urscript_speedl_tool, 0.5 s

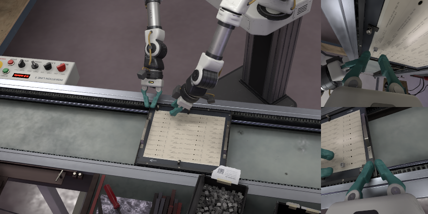R -117 1117 973, -15 64 -75, -98 0 19, 2. L -29 1094 931, -51 85 12, -19 2 -98, 18. Camera 1191, -5 76 65, 100 7 0

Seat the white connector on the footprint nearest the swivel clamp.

speedl(in_tool([0.027, 0.000, -0.026, 0.00, 0.00, 0.00]), a=5) # right
rq_move(205) # right
speedl(in_tool([-0.038, -0.024, -0.075, 0.00, 0.00, 0.00]), a=5) # left
rq_move(191) # left
